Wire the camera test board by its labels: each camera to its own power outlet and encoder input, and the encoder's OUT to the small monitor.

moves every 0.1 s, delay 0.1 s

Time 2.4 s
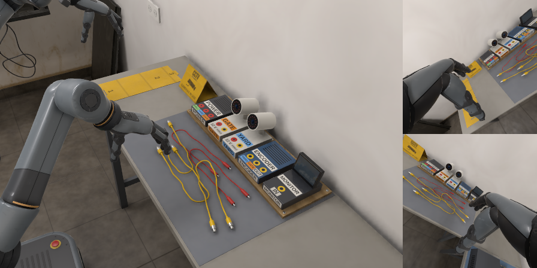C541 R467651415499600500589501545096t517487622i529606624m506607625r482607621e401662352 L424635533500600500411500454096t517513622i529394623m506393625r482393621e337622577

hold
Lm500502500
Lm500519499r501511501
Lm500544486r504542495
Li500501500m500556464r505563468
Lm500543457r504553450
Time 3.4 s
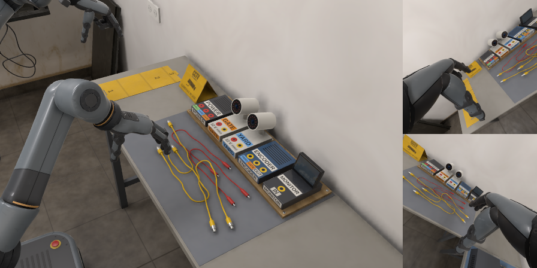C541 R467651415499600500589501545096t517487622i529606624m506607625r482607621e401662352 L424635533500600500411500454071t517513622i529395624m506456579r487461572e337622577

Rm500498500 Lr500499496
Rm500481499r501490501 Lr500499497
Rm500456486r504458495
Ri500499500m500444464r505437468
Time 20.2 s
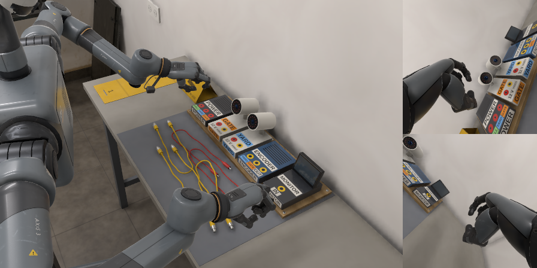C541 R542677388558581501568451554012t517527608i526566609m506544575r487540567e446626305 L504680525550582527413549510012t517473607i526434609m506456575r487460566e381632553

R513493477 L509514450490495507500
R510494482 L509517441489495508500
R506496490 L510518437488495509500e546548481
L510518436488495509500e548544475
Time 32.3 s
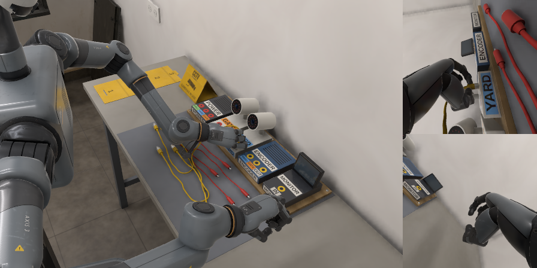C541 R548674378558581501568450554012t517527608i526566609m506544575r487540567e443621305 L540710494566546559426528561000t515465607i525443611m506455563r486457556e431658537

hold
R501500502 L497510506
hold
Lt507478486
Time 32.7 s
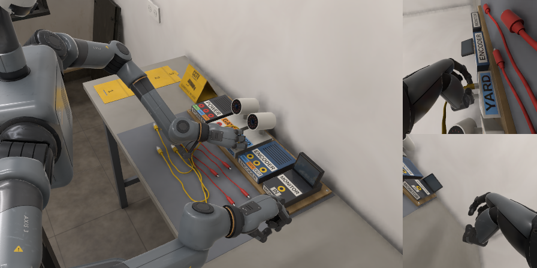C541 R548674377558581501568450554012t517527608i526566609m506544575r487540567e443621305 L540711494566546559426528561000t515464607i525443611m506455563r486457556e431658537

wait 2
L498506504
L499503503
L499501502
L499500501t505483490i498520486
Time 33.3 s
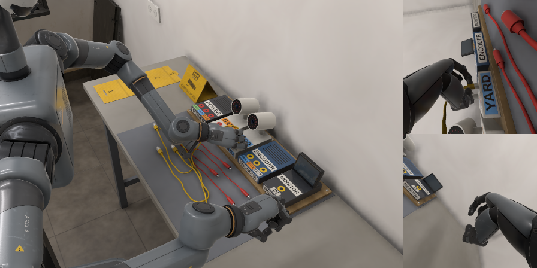C541 R548674378558581501568450554012t517527608i526566609m506544575r487540567e443621305 L540711494566547559426528561000t514464607i525443611m506455563r486457556e431658537

Lt502494497i500508496
L499500502t500501500i500499500
hold
Lt500502500i500498500
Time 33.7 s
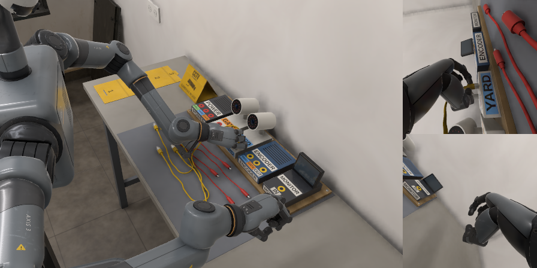C541 R549674378558581501568450554012t517527608i526566609m506544575r487540567e443621305 L539710493566547559426527561000t515465607i525442611m506455563r486457556e431658537

L500500502t500503500i500498500
Lt500506500i500494499m500501502r500501502
R500500500 Lt501508501i501491498m500501505r500501505
Lt502506500m500500506r500502507
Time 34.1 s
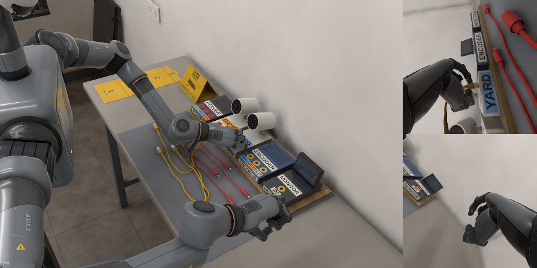C541 R549674378558581501568450554012t517527608i526566609m506544575r487540567e443621305 L539711494565547559425527561005t514468607i525438611m506455564r486458557e431658537

Lt502503500i500498499m500500506r500502506
Lm500500506r500501505
Lt501500500i500502500m500501505r500500504
hold
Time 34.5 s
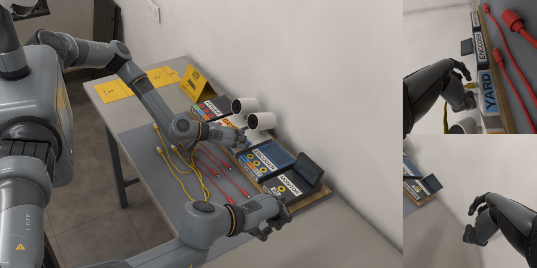C541 R548674378558581501568450554012t517527608i526566609m506544575r487540567e443621305 L539711494565547559425527561013t516474607i526432609m506456570r487460563e431657537

Li500501500
Lm500500501
R499500501
R496502507501500501500 L498499498
R492505515502500503500 L495498495
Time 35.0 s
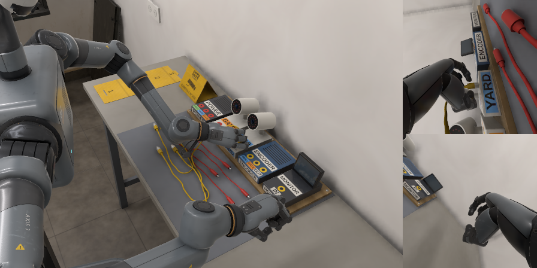C541 R548674378558581501568450554012t517527608i526566609m506544575r487540567e443621305 L539710494566547559426527561012t517473607i526434609m506456575r487460567e431657537

R485508527503500506500 L490496492e500498502
R479511538504501509500 L486493489
R474514548505501511500 L480488485
R470517555505501513500 L476484485499499500500
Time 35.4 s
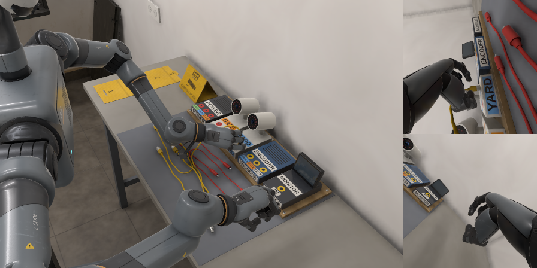C541 R542678389551586504572454552012t517527608i526566609m506544575r487540567e447622306 L536709490566547559426527561012t517473607i526434609m506456575r487460567e431657537

R468518559506501513500 L473480492495498500500
R467519560506500514500e528549521 L472477503492497500500
R467519560506500514500e528547527 L474475520488495501500e474479523
R467518560506501513500e527547534 L476474535484494502500e466471526
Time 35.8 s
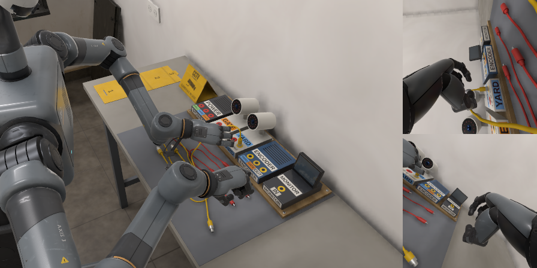C541 R528686413533594511581465547012t517527608i526566609m506544575r487540567e457641312 L525701487564551557424531558012t517473607i526434609m506456575r487460567e425655542

R468518559506501513500e524546539 L478473546480493502500e457463528
R468519558506501514500e521543543 L478473553479492502500e452456525
R467518558506501514500e518539547 L479472554478491502500e451449519
R468518558506501514500e513535549 L480473553479492502500e453446511
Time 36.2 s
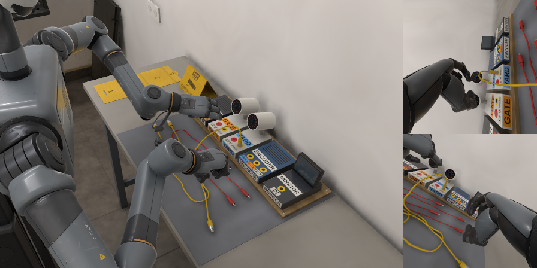C541 R514693435517597518586477545012t517527608i526566609m506544575r487540567e468661329 L515691501559565549419541542012t517473607i526434609m506456575r487460567e407640552

R468519559506501514500e509532550 L483476547482493502500e459449504
R468520559506501513500e505528550 L485481539485494501500e468456498
R468519557506501513500e500525549 L490487527489495501500
R469519555506501512500e496521546 L494491518493497501500
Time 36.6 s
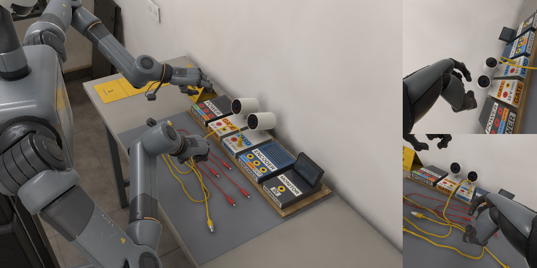C541 R497703464495596526591494542012t517527608i526566609m506544575r487540567e472675351 L505680523552579533415549518012t517473607i526434609m506456575r487460567e389618554

R473520549505500510500e494517541 L497496509496499500500
R477521543504500508500e492513535
R482520532503500505500e492510526 L500500500
R487517523502500503500e493507518
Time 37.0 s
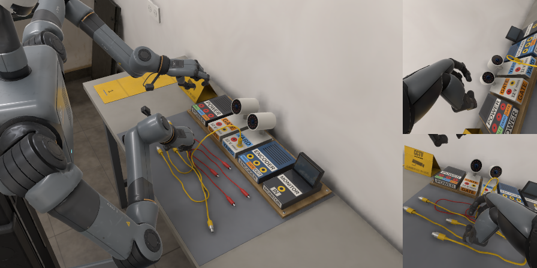C541 R484711485480592532591506541012t517527608i526566609m506544575r487540567e469682369 L504678528552581528414550513012t517473607i526434609m506456575r487460567e386613553

R493512512e495504510
R496507506e497502505
R498504502e499501502
R500502501
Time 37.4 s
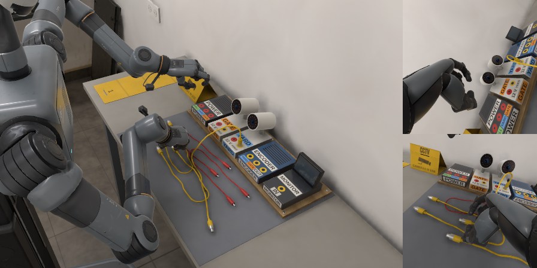C541 R480717492477591534591508541012t517527608i526566609m506544575r487540567e467684375 L504678528552581528414550513012t517473607i526434609m506456575r487460567e386613553

hold
hold
R500500500
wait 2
R502503500500501500500
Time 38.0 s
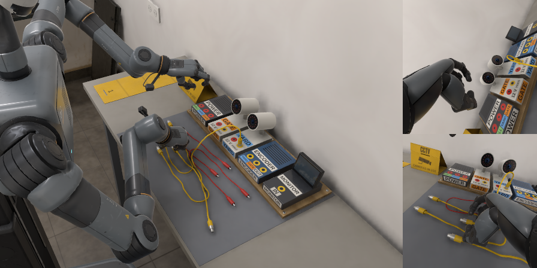C541 R480717492477591534591507541012t517527608i526566609m506544575r487540567e467684375 L504678528552581528414550513012t517473607i526434609m506456575r487460567e386613553

R504507500500502500500
R506513500500503500500
R507517500500503500500
R506517500
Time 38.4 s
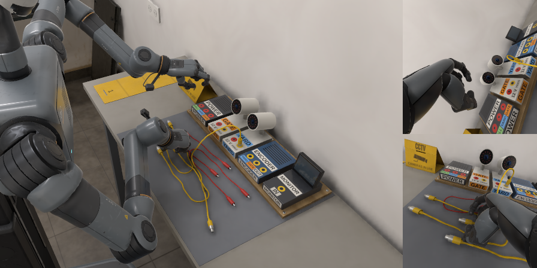C541 R482721492478591534592507538012t517527608i526566609m506544575r487540567e466685375 L504678528551581528414550513012t517473607i526434609m506456575r487460567e386613553

R504514500501501500500
R502511500
R500507500
R500503500
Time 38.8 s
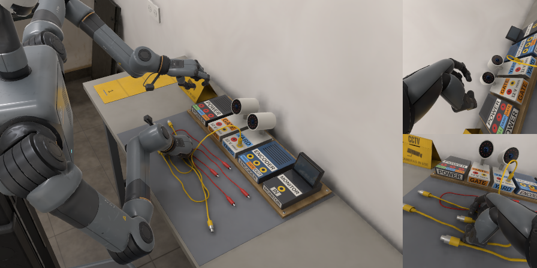C541 R483727493479591535593507537012t517527608i526566609m506544575r487540567e464686375 L504678528551581528414550513012t517473607i526434609m506456575r487460567e386613553

hold
R500502500
Rt500503500i500498500
Rt500505500i500495500
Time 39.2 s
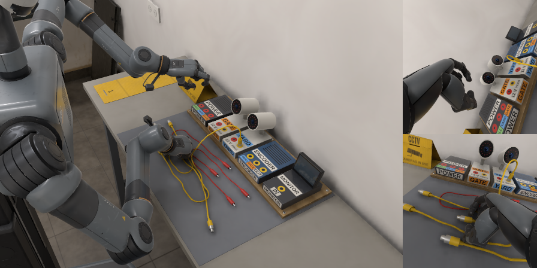C541 R483727493479591536593507537012t518527608i526566609m506544575r487540567e464686375 L504678527552581528414550513012t517473607i526434609m506456575r487460567e386613553

hold
Ri500495500
Ri500495500
Ri500495500
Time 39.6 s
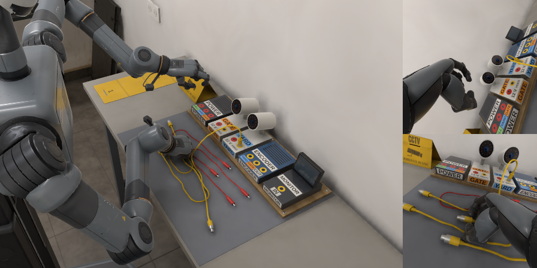C541 R483727493479591535593507537007t518529608i525562609m506544575r487540567e464686375 L504678527552581528414550513012t517473607i526434609m506456575r487460567e386613553

Rt499502500i499495500
Rt499503500i499494500
Rt499501500i500499499
Rt500505498i499494496m500500499r500500499
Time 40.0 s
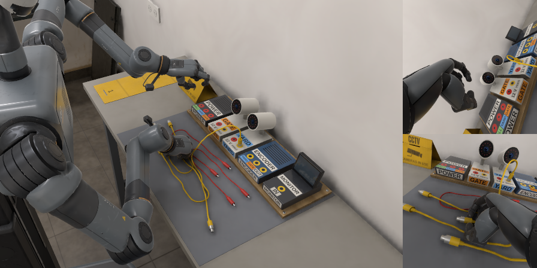C541 R483727493479591536593507537003t518531608i525557610m506544575r487540567e464686375 L504678527552581528414550513012t517473607i526434609m506456575r487460567e386613553

Rt501512495i499488493m500500497r500500497
Rt502516493i499484491
Rm500500497r500500497
Rm500500497r500500497
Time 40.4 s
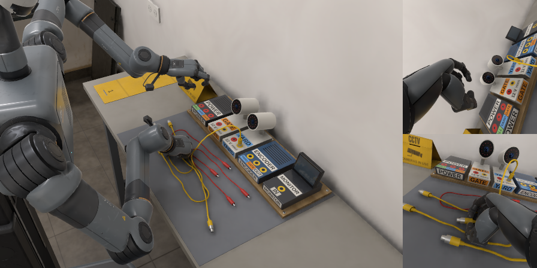C541 R483727493479591536593507537001t517532607i525555608m506544572r487540564e464686375 L504678528552581528414550513012t517473607i526434609m506456575r487460567e386613553

Rm500500497r500500497
Rt503515493m500500497r500500497
Ri499486491m500500497r500500497
hold
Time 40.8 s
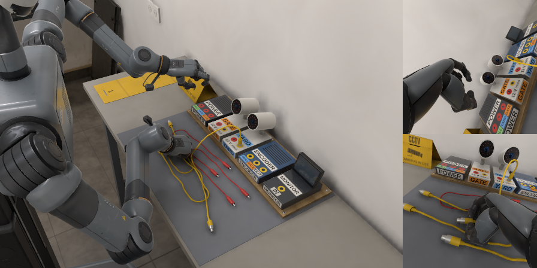C541 R483727493479591536593507537000t516533607i525555609m506544569r487540561e464686376 L504678528552581528414550513012t517473607i526434609m506456575r487460567e386613553

R501499499m500500497r500501497
R501496499
R501489499t504513494i499487492m500500497e505496500
R501482499t503509497i499491496m500500497r500501499e507495500
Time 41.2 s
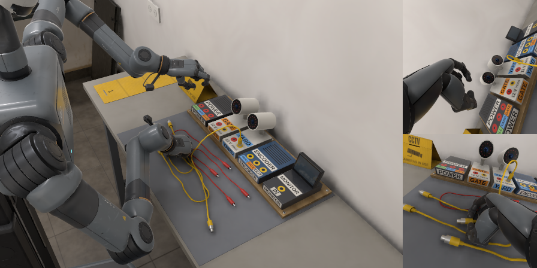C541 R483726493479591535593507537000t515533607i525555609m506544566r487541557e464686375 L504678528551581528414550513012t517473607i526434609m506456575r487460567e386613553

R503476498499499498500t503507498i499493497m500501498e509494500
R508473495498498496500r500501499e511492498
R517474489496496492500t503508497i499492496e516488493
R526478482493494487500
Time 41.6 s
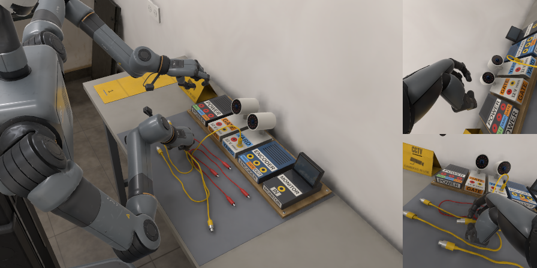C541 R486716491482593533592504539001t515533608i525555609m506545563r486542556e468683375 L504678528552581528414550513012t517473607i526434609m506456575r487460567e386613553

R535484475491491483500
R542488470490489480500
R545491468490489478500
R546492468489489477500t503509496i499492495e517475473
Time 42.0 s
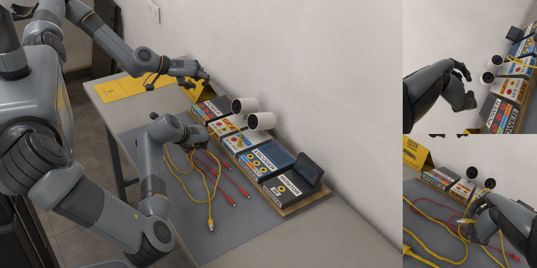C541 R503709480504598520585486551001t515532608i525555609m506545563r486543556e476676368 L504678528552581528414550513012t517473607i526434609m506456575r487460567e386613553

R546492468489489477500t503511495i499490494e515473473
R546492467489488477500t503509496i499491495
R546493467489488477500i499492495
R545493467489489478500
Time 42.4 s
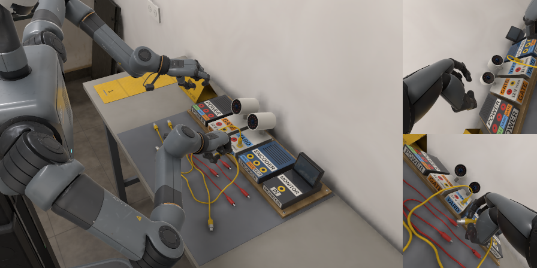C541 R524706466536593508566469568001t515533608i525555609m506545563r486543556e482665356 L504678528552581528414550513012t517473607i526434609m506456575r487460567e386613553

R545492468489489478500t504511495i499490494e503479477
R545493468489489477500t504512495i499489493e501481478
R545494468489489478500t504514494i499488492
R544494469490489479500t504515493i499486491
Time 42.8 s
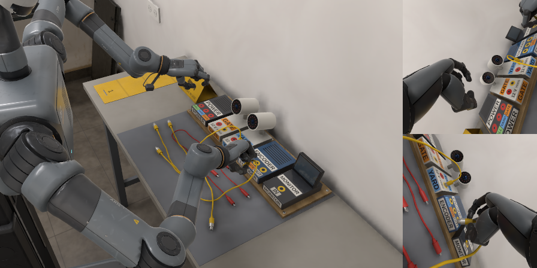C541 R545702453564577503541462583001t515533608i525555609m506545563r486543556e484657346 L504678528551581528414550513012t517473607i526434609m506456575r487460567e386613553

R542496474492491483500t504514494i499487492
R540499480493493487500t505515493i499486491
R534501488496495491500t505513494i499487492e500504504
R527503493498497495500t504509496i499491495e501506507
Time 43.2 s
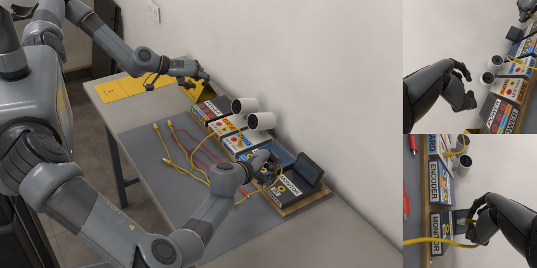C541 R564700443580560504522465591000t514533607i525555609m506545563r486543556e482655342 L504678527552581528414550513012t517473607i526434609m506456575r487460567e386613553

R518503497t504508497i500493496
R510501499
R505500500i499492496
hold
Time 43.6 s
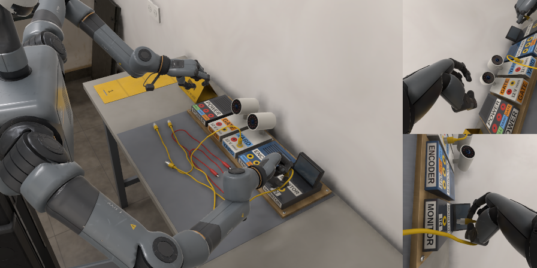C541 R571701442581558505519465592001t515533608i525555609m506545563r486543556e482657344 L504678528551581528414550513012t517473607i526434609m506456575r487460567e386613553

hold
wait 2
R499505500501500500500
R498511500502500501500
R497515500
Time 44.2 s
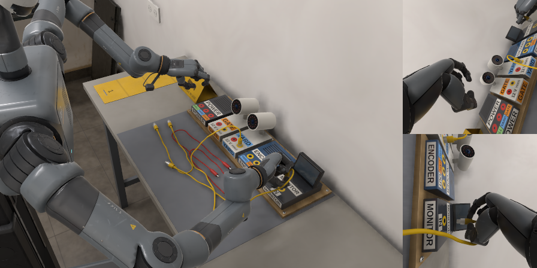C541 R571701442581558505519464591001t515532608i525555610m506545563r486543556e482658345 L504678528551581528414550513012t517473607i526434609m506456575r487460567e386613553

R498515501502500501500
R500512501
R501507501
R502503501
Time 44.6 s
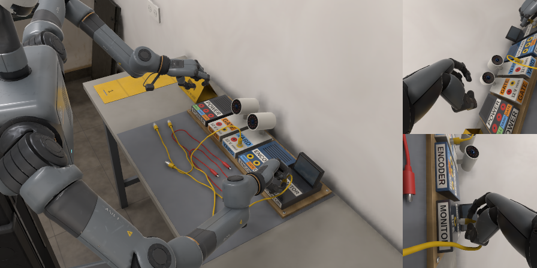C541 R570708442581559506520463591001t515532608i525555610m506545563r486543556e479665347 L504678528551581528414550513012t517473607i526434609m506456575r487460567e386613553

R503502500
R503501500
R502501501
R500502501499501497500e499502502
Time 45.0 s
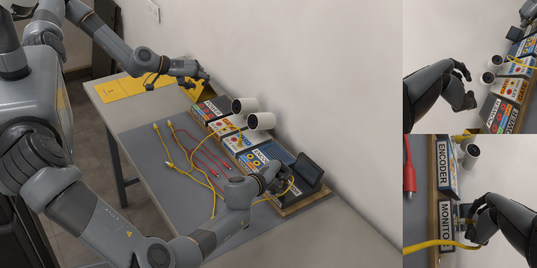C541 R571708443581559507520462590001t516533608i525555610m506545563r486543556e478666348 L504678528552581528414550513012t517473607i526434609m506456575r487460567e386613553

R497502500499501494500e495507502
R495503500499501493500t503510496i499491495
R495503499499501493500t503511495i499490493
R496503500499501493500t503513495i499488493
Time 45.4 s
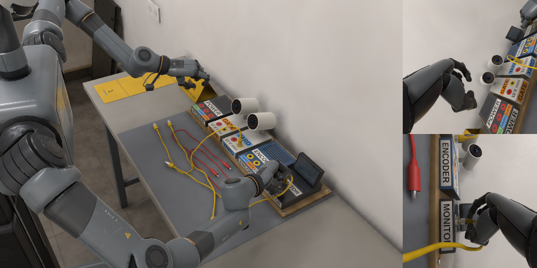C541 R571708443585553505519462591001t515533608i525555610m506545563r486543556e476668349 L504678527552581528414550513012t517473607i526434609m506456575r487460567e386613553

R496504500500501494500t504514494i499487492
Rt505515493i499486491
R499503499500500499500t506516492i499484489
hold
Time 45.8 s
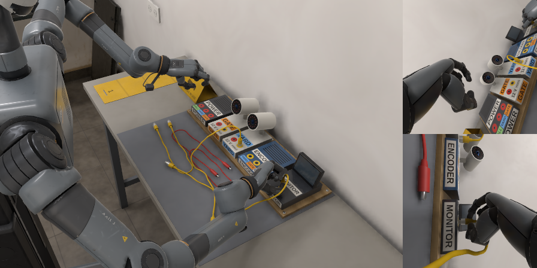C541 R569709443589546504517460590000t514534608i525555610m506545563r486543556e474671349 L504678528552581528414550513012t517473607i526434609m506456575r487460567e386613553

hold
R499503498t506519490i499482487
R499504498t507524486i498478482
R499505497t507524485i498477481
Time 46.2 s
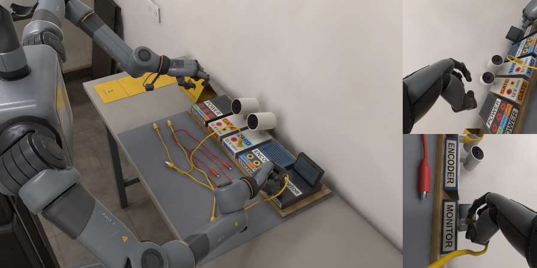C541 R569709443589546504516460590000t514534608i525555610m506545563r486543556e474671349 L504678528552581528414550513012t517473607i526434609m506456575r487460567e386613553

R500507496
R500509495t508524485i498476481
R500509495
R499511494
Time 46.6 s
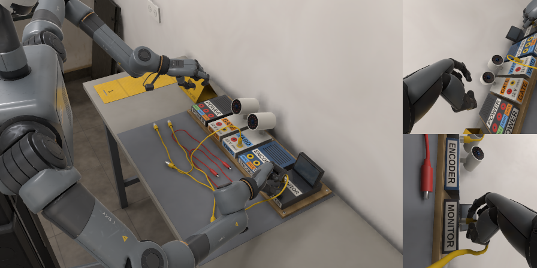C541 R569709443589545504516460590000t513535607i525556610m506545563r486543556e474671349 L503678528552581528414550513012t517473607i526434609m506456575r487460567e386613553

R500513493
R500514493498500501500
R500513492
L502500498
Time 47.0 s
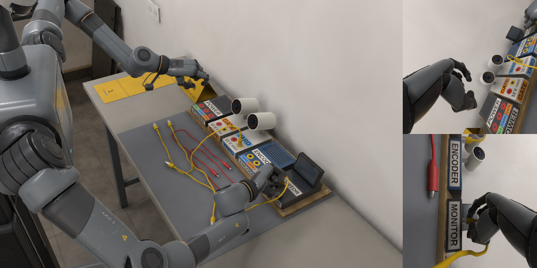C541 R569711443589545505516460590000t512536607i525556610m506545563r486543556e475671349 L503678528552581528414550513012t517473607i526434609m506456575r487460567e386613553

R500510492
hold
R500510492
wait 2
R500506494
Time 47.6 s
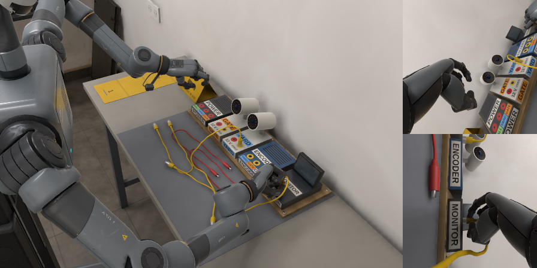C541 R569711443589545505516460590000t512537607i525557610m506545563r486543556e475671349 L503678528552581528414550513012t517473607i526434609m506456575r487460567e386613553

R500503496
R500501498 L501499499
R500499498t509522486 L500499499
Rt507516491i498482487m500499503r500499502
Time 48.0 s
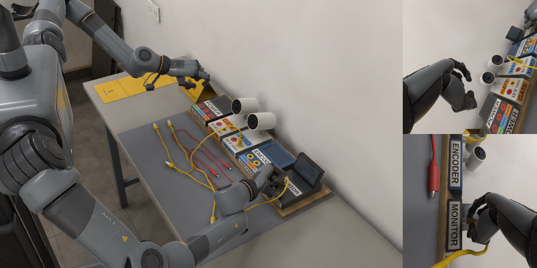C541 R569711443589546504516461590000t513537607i525556610m506545563r486543556e474671349 L504678528552581528414550513012t517473607i526434609m506456575r487460567e386613553

Rt505502498i500497495m500498507r500499505
R500500498t504491501i501508498m500499507r500500507
Rt504490501i501510499m500499508r500500507 L499500500500499500500
Rt503489501i501510500m500500506r500499505
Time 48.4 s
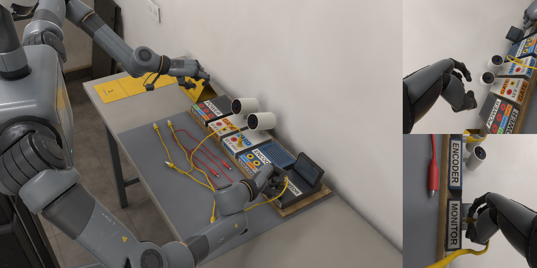C541 R569711442589546503517461591003t516533607i525561608m506543570r487542562e474672349 L504678527552581528414550513012t517473607i526434609m506456575r487460567e386613553

R500499500t501495500i500505500r500498504
Rt500499500i500501500
Ri500499500m500501501
hold
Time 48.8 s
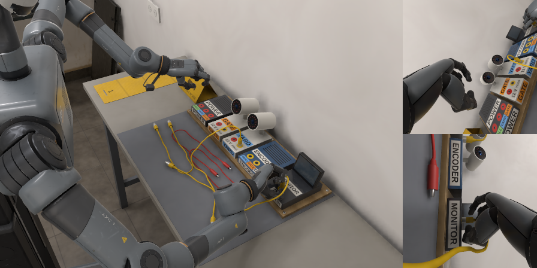C541 R569711442589546503517461591013t518526608i526567609m506543575r487540567e474671349 L504678528551581529414550512012t517473607i526434609m506456575r487460567e386613553

Ri500499500
hold
L500500499
R500500499
hold
L501500499
R497499500m500500499 L501502493499500501500
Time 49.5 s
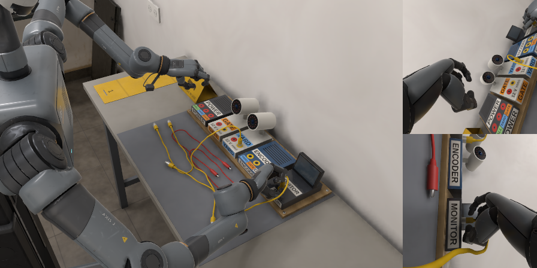C541 R569711442589546504516461591013t517526608i526566609m506544575r487540567e474671349 L504678528551581529414550512012t517473607i526434609m506456575r487460567e386613553

R492497500 L501505485497500503500
R485494500 L501508473494500505500
R478491499 L502511463491500507500
R472486496501501500500 L503515451489499508500
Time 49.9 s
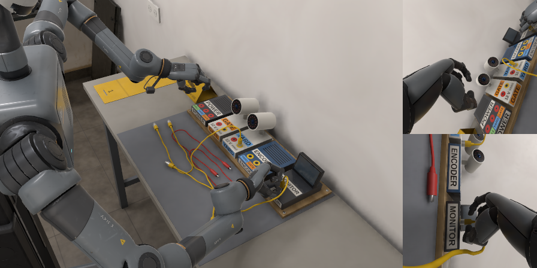C541 R566709442589546504516461591013t517526608i526566609m506544574r487540567e472672347 L504680521548584525412547510012t517473607i526434609m506456575r487460567e389617554

R468481491502501501500 L504518443488499510500
R471476479504503503500 L504519439487499511500e540536496
R476473466506506506500 L504519439487499511500e542534492
R485471454509508509500m500500501 L503519439487499510500e542534487
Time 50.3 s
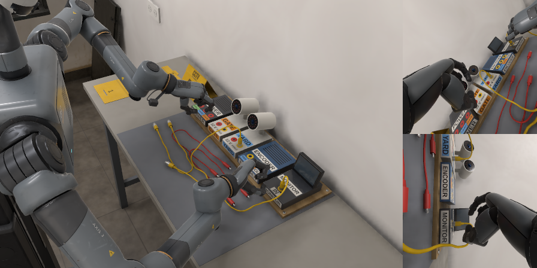C541 R554702437588548503519459589013t517526608i526566609m506544574r487540567e466670337 L506688498535593509406535501012t517473607i526434609m506456575r487460567e402631554

R492471445511510512500 L503520438486499511500
R497470439512511513500 L504519439486499511500
R499470436512512513500e477453462 L504519439486499511500
R500470435512513513500e476444465 L503519439486499510500
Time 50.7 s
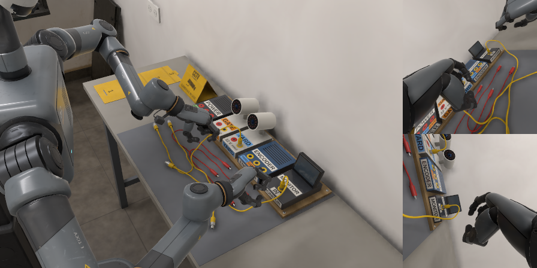C541 R549692418580560500535453581013t517526608i526566609m506544575r487540567e458657319 L507696474522597492403522494012t517473607i526434609m506456575r487460567e420646547

R499471438512512513500 L503519440487499510500
R499474444511511512500 L503520442487498510500e528525466
R499477452510509510500 L503520445488499509500
R500483466507507507500 L503521452490499507500
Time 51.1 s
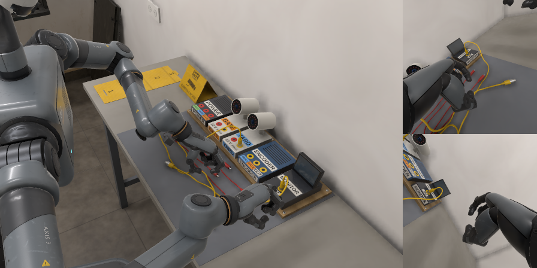C541 R548679388565576500560449562013t517526608i526566609m506544575r487540567e448633306 L509705445506595470401503489012t517473607i526434609m506456575r487460567e434659534

R500490479504505505500 L502520459493499505500
R500495490 L502518470496500503500
L501515480498500501500e506508484
R500499500500500500500 L500511488
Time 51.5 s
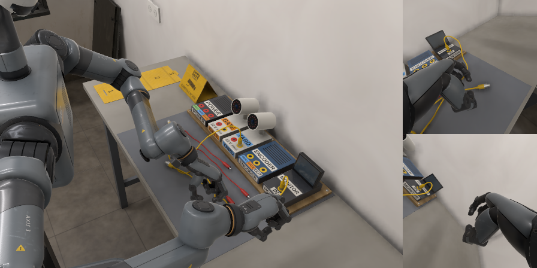C541 R548674378559581501568450554013t517526608i526566609m506544575r487540567e443621305 L511714426498592460401493488012t517473607i526434609m506456575r487460567e440667521

L500506494
L500503497
L500502499
hold
